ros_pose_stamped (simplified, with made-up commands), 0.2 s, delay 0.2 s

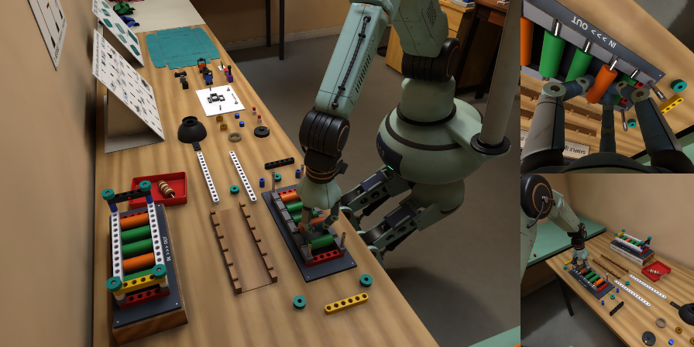R 399 306 52, 0 0 -100, -8 100 0, 13, tips 0 -29 147, 6 5 146, -6 5 146. Base. Camera 647 838 683, -17 -75 -64, -97 25 -3
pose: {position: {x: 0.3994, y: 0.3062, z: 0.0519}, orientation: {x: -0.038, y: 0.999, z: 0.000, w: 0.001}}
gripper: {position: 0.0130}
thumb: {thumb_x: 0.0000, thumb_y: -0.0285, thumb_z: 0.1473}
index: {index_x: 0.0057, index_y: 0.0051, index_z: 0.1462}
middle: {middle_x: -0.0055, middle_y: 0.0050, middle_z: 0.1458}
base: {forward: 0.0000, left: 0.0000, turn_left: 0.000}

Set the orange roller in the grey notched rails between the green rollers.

pose: {position: {x: 0.3995, y: 0.3062, z: 0.0371}, orientation: {x: -0.038, y: 0.999, z: 0.000, w: 0.001}}
gripper: {position: 0.0000}
thumb: {thumb_x: 0.0000, thumb_y: -0.0092, thumb_z: 0.1397}
index: {index_x: -0.0109, index_y: -0.0066, index_z: 0.1336}
middle: {middle_x: 0.0112, middle_y: -0.0062, middle_z: 0.1332}
base: {forward: 0.0000, left: 0.0001, turn_left: 0.000}
